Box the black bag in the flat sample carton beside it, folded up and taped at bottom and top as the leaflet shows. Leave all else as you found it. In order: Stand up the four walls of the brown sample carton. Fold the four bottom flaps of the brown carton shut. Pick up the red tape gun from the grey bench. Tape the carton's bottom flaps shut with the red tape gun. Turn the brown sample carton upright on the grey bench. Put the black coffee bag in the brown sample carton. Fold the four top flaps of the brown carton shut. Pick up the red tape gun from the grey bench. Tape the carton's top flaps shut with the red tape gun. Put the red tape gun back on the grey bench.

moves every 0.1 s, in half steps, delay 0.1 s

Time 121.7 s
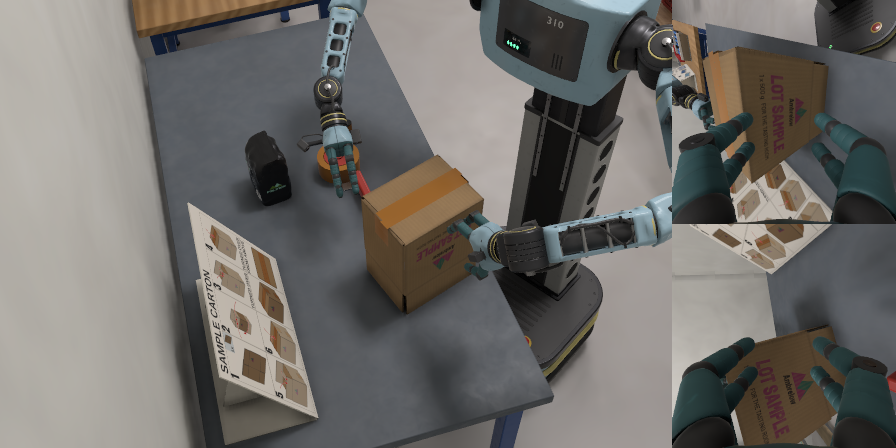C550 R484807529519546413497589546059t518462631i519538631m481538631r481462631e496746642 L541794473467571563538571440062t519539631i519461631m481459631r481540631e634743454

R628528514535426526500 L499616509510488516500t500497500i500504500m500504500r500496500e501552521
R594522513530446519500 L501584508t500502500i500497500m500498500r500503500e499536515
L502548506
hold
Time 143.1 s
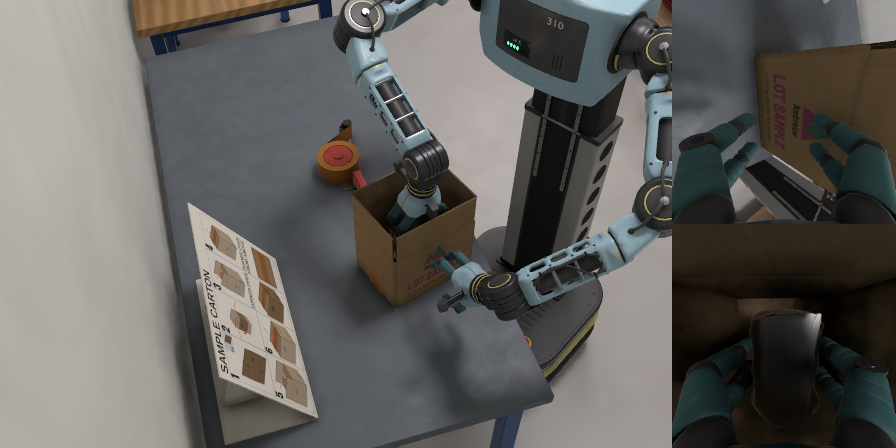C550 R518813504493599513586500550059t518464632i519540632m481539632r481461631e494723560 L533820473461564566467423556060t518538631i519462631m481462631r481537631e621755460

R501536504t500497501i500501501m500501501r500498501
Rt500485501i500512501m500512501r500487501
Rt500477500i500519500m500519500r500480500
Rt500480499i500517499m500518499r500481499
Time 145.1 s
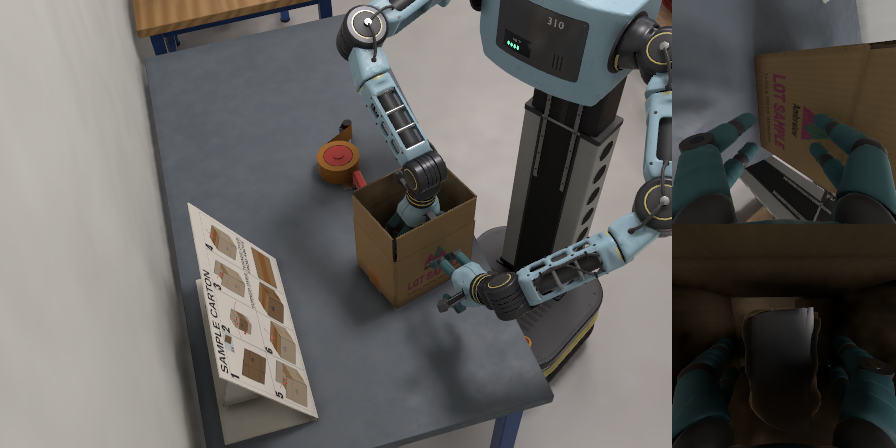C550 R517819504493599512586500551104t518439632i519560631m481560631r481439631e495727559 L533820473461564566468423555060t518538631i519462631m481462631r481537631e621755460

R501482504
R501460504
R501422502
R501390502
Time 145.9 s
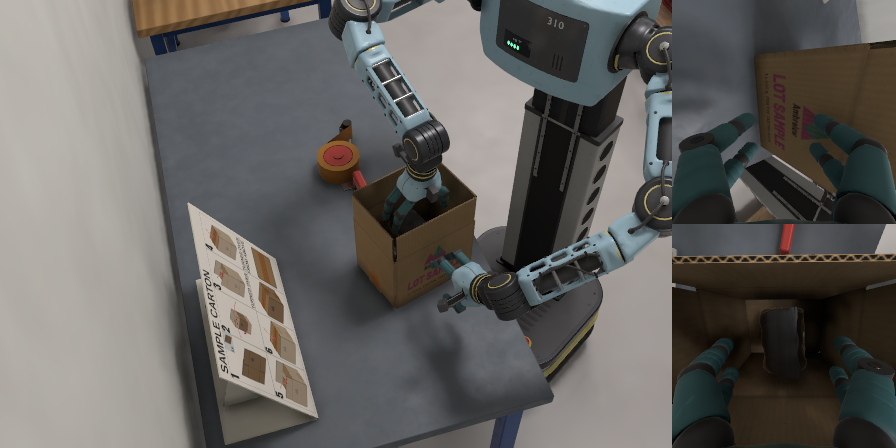C550 R517797504493599511586501551104t518439632i519560631m481560631r481439631e492717563 L533820473461564566468423555060t518538631i519462631m481462631r481537631e621755460

R501392504
hold
hold
R499490503
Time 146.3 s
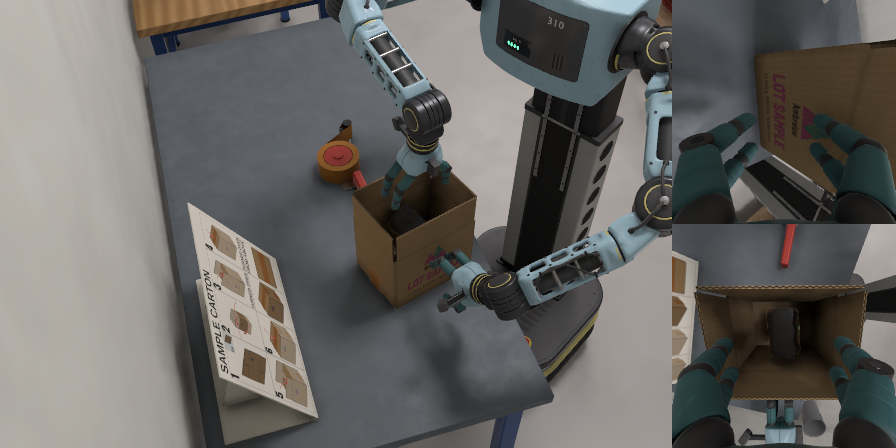C550 R517781504493599512586500551104t518439632i519560631m481560631r481439631e491708566 L533820473461564566468423555060t518538631i519462631m481462631r481537631e621755460

hold
hold
R477500483497500497500t501504499i500495499m500494500r500506500 L541472507491514503500t500506500i500494500m500494500r500506500
R452504462496500495500t501510499i500489499m500488500r500512500 L582448511480528505500t500510500i500490500m500490500r500511500
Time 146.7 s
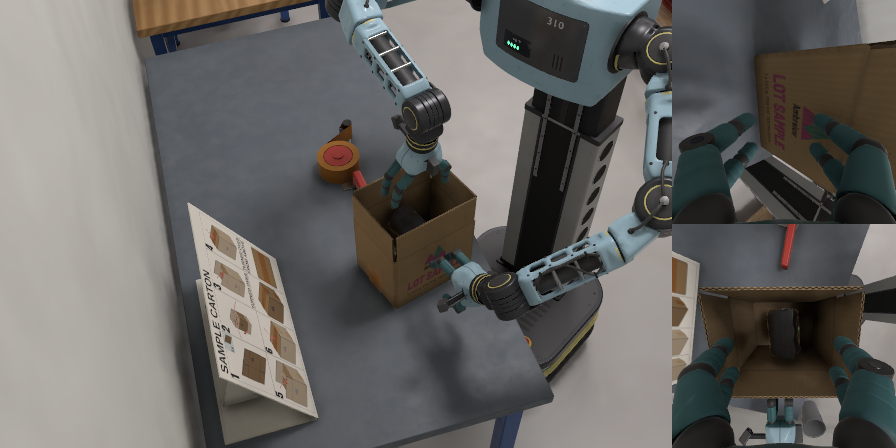C550 R517780504493599512586500551104t518439632i519560631m481560631r481440631e491708566 L533820473462564566468423556060t518538631i519462631m481462631r481538631e621755460

R432506446494500494500t500511500i500489500m500488500r500512500 L616426516473540507500
R422508441491498493500t500512500i500488500m500488500r500512500 L631418522470548506500r500506500
R416508443489498493500t500512500i500487500m500488500r500512500 L635412527469552507500
R411510447490498495500t500511500i500488500m500488500r500512500 L633410534467556508500
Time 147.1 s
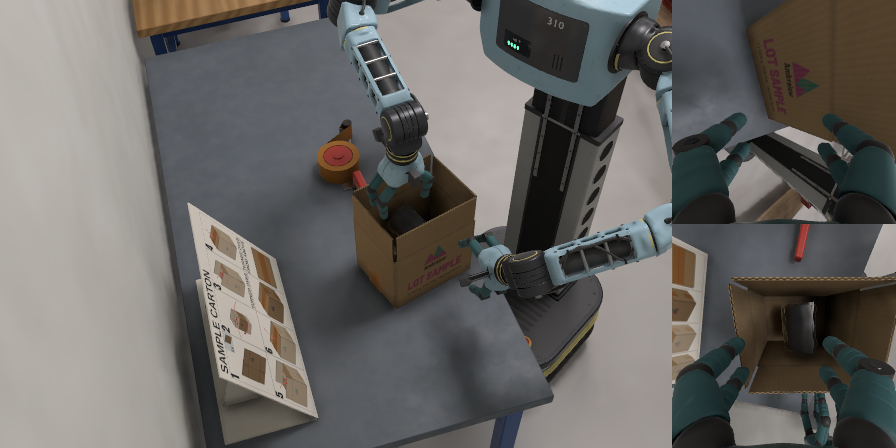C550 R507781496497600509586498551077t519453631i519547631m481546631r481453631e492711564 L549809475472572563483432571078t518548631i519453631m481453631r481547631e635748456

R407510454489500498500t500512500i500488500m500488500r500512500 L625410543465560508500
R405512459489500498500t500507499i500489499m500489499r500510499 L614412553462564507500
R402512463489500498500t500503500i500496500m500496500r500504500 L593418565460568508500
R406512468489500500500t500509499i500487498m500487498r500513498 L569426575458570508500
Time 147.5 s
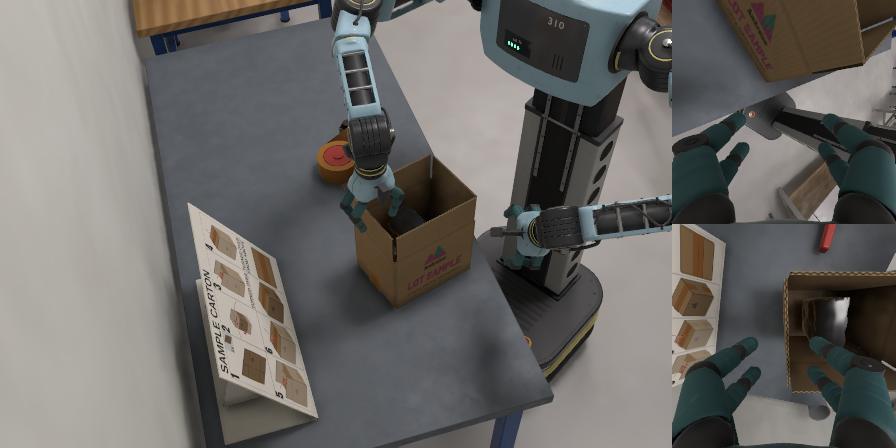C550 R492783487500600504586498551050t519466631i519533631m481533631r481467631e493716561 L571795482488585552514450585079t518548631i519452631m481452631r481548631e653736456

R431510478t500501500i500501500m500501500r500500501 L538438588458570508500e481474490
R460506489m500502500r500498500 L511450602457570509500
Ri500505501 L479462616457570509500
L455470624457568509500
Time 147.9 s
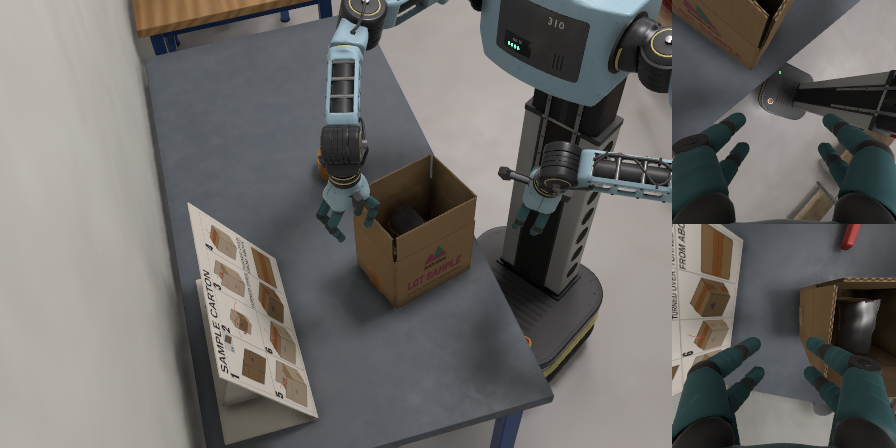C550 R483785484500600501586499551047t519468631i519531631m481531631r481469631e495719559 L575787494498593536544469584079t518548631i519452631m481452631r481548631e652733455

Rr500499500 L432480630458566508500
L415488632461562510500
L405496633462560511500
L407498626465554510500e287488569
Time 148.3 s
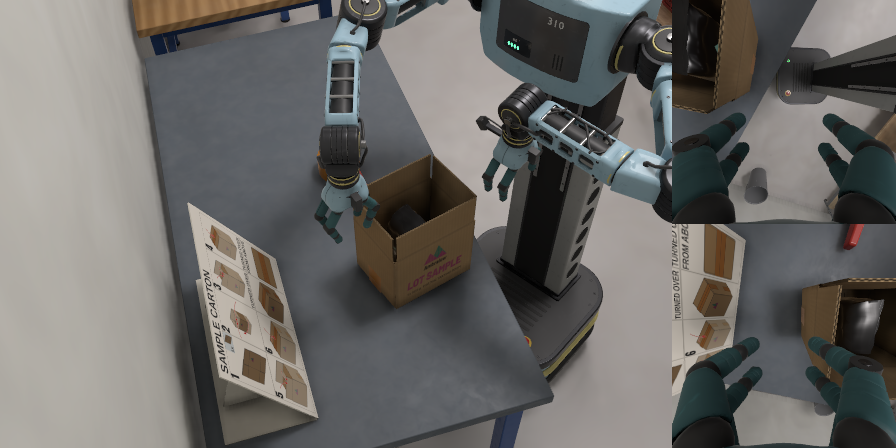C550 R483785484500600500586500551050t519467631i519533631m481532631r481467631e495719559 L565784513503599514572488568079t518548631i519452631m481452631r481548631e623735453

R501498504 L432500596475540509500
L461500558
L486500526495510504500
hold
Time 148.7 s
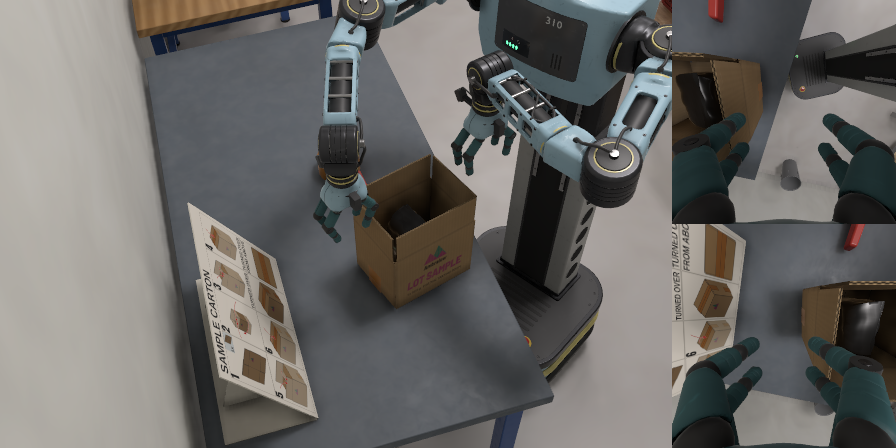C550 R482785484500600500586500551050t519467631i519533631m481532631r481467631e495719559 L554785527501600500585499552079t518548631i519452631m481452631r481548631e596733462

hold
hold
R503524503500498500500 L497522503500498500500
R506544504500496500500 L492544507500496500500
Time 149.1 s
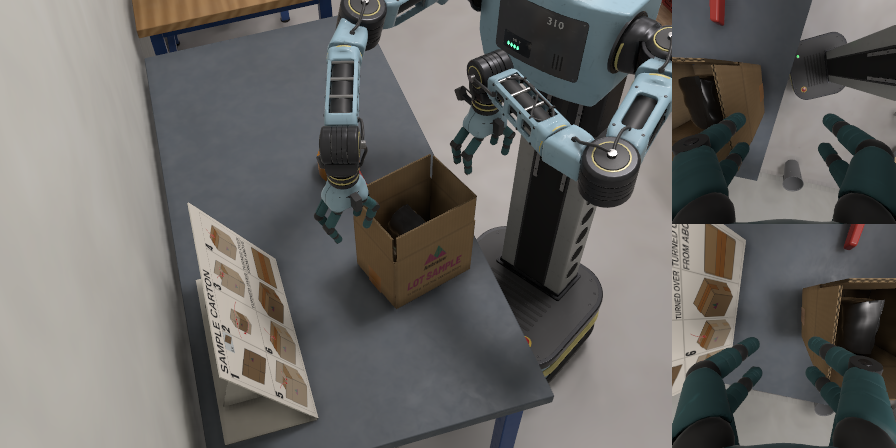C550 R482785484500600500586500551050t519467631i519533631m481532631r481467631e495719559 L554785527500600500586500552079t518548631i519452631m481452631r481548631e595733463

R516544509 L485544501
R524528515 L478528491
R533512522 L471514483
R539506526e484490521 L465508479
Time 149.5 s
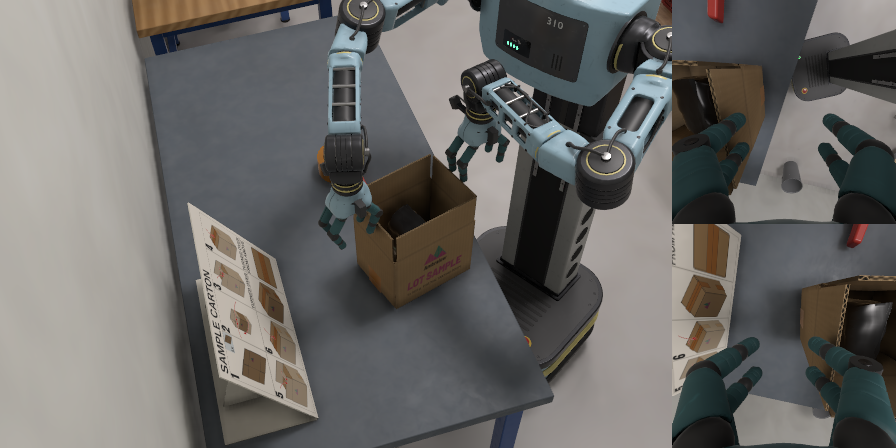C550 R485791485500600500585500553050t519467631i519533631m481533631r481467631e494721559 L551790526500600500585500553079t518548631i519452631m481452631r481548631e594736464

R542510528e486490520 L462510477
R542514528i500501500e488492519 L462514475
R542522528 L462522475i500498501
R538528525 L464528477m500497501
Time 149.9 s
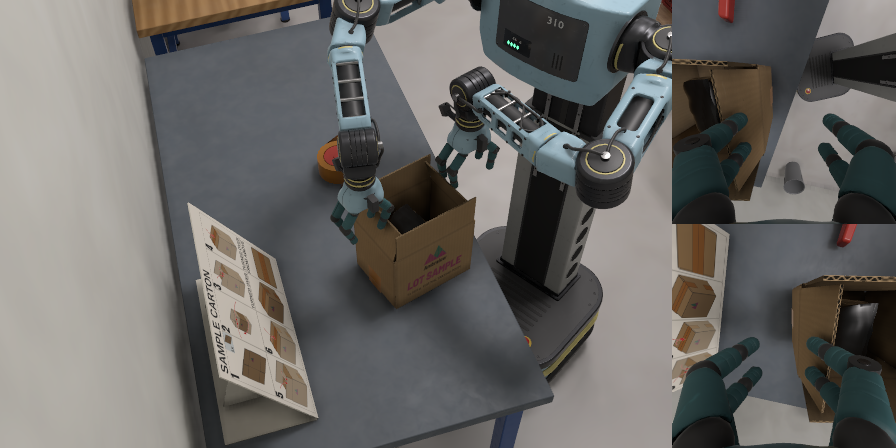C550 R491792489499600500585501553048t519467631i519531631m481532631r481467631e491719564 L545793522500600500585500553077t518548631i519455631m481455631r481548631e594736464

R535534521i500503500m500502501 L467534480i500496500m500496500
R530540519m500503501 L472538482i500495500m500495500
R525542517i500505500m500504501 L478542487m500495500
R520546514i500505501 L483544489i500495500m500495500
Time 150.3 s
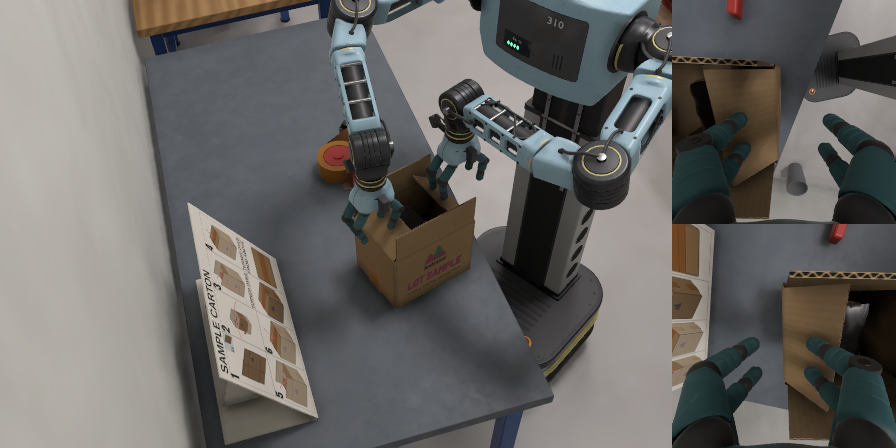C550 R496797492500600500585500553048t519467631i519531631m481531631r481467631e490720565 L540797520500600500585500553078t518548631i519454631m481454631r481548631e593737465

R514546510i500505501m500504501 L489544493
R508546506m500504501 L494542496i500496499m500496499
R506538504 L497536497
R503524501 L500524500
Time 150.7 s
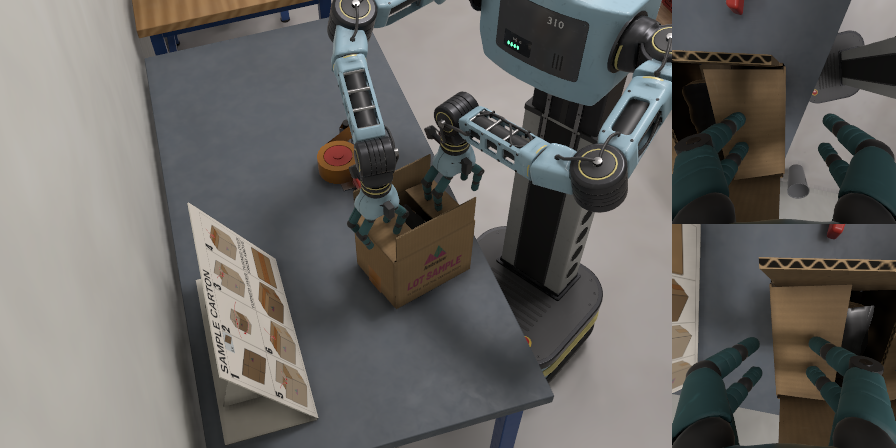C550 R498804493500600500585500553051t519467631i519534631m481533631r481467631e490723565 L538804518500600500585500553080t518548631i519452631m481450631r481548631e593740466

R496484499 L506484504m500501500
R487446492i500499500 L516444509t500506500i500492499m500497500r500506499e501472491
R471422483i500498499 L533420522t500517500i500478498m500485500r500518499e504462486
R458416479497500499500 L545416524t500515501i500482499m500483500r500517500
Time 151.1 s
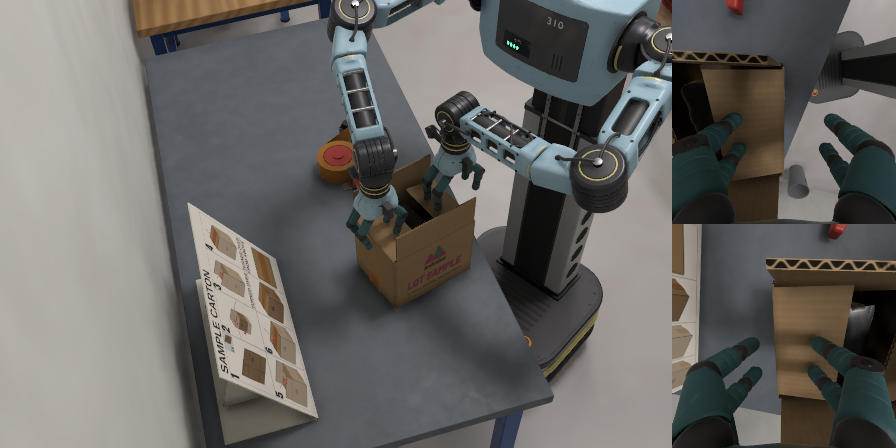C550 R496800492500600500585500553052t519467631i519535631m481535632r481467631e490721565 L540799519500600500585501553096t518555631i519442631m481445631r481554631e593738465

R469408507490500495500 L519416500t500511500m500485499
R488402543481500488500i500499500m500498499 L482414462i500496500m500495500
R507408574471500483500 L450418431i500501501m500501500
R518426591467500478500 L437428412i500503501
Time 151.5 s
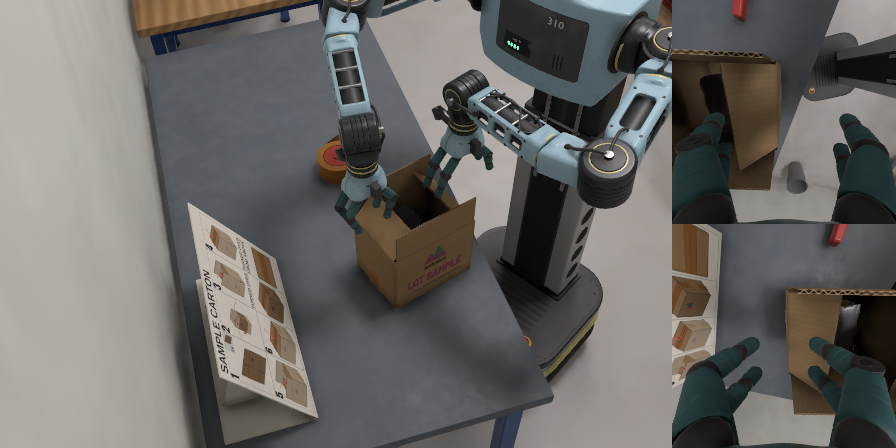C550 R492787494503600494585500553050t519467631i519534631m481535631r481467631e488717570 L541788517500600500585500553111t518566631i519430630m481432631r481566631e594734464

R526452597462500475500m500499500 L439450401i500503501
R530472597460500472500 L448474389
R534486596458500470500 L455494380
R535492592460498472500 L462504382
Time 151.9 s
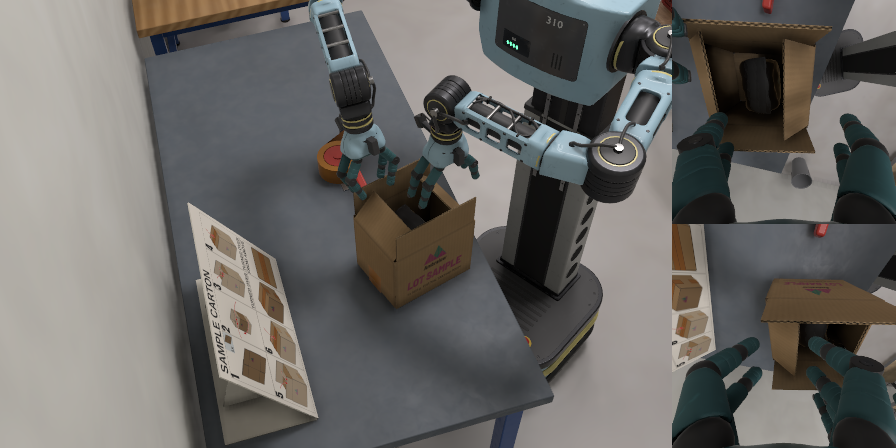C550 R496780508515595474585501553050t519467631i519533631m481533631r481467631e480715594 L531781502501600500585499553111t518566631i519433631m481434631r481566631e596730462

R528496567469498479500 L473504412
R518498540 L486504448
L496502478
hold
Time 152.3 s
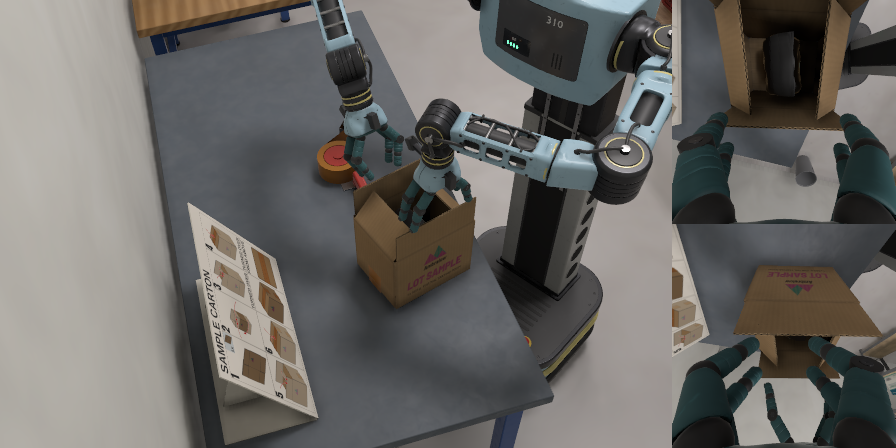C550 R500779517525588459585501553050t519467631i519533631m481533631r481467631e480720615 L526781489501600500585499553111t518566631i519433631m481434631r481566631e598729461

hold
hold
hold
hold
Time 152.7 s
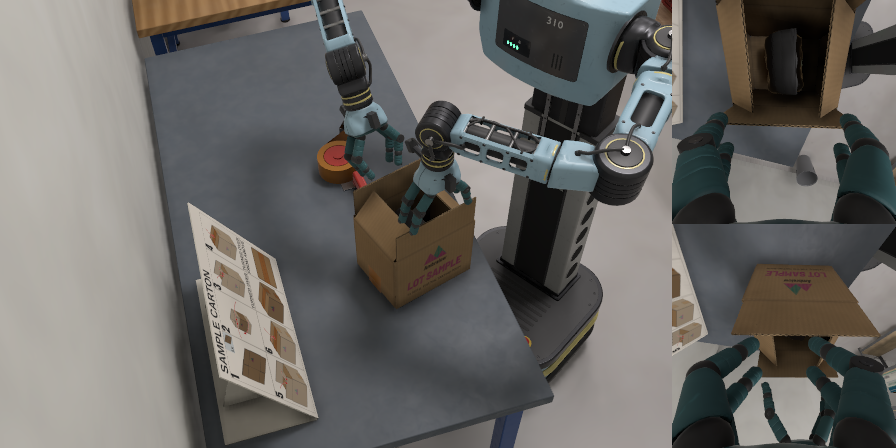C550 R500779518526588459585500553050t519467631i519533631m481533631r481467631e480720616 L526781488500600500585500553111t518566631i519433631m481434631r481566631e598729461

R504498501
L504500501
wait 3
R516506522490504495500 L502524499500502500500e502502499
R527516539481506490500e516512564 L501550497500506500500
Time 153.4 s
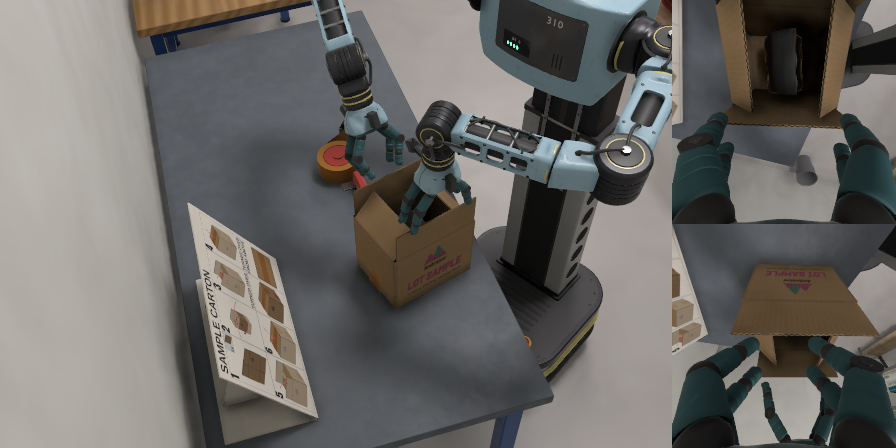C550 R500779518526588459585500553050t519467631i519533631m481533631r481467631e480720616 L527782488500600500585500553111t518566631i519433631m481434631r481566631e598729461

R534538543481506490500 L499572498
R534554530 L501580502
R527550516494500496500 L499582504
R516532503 L501582502
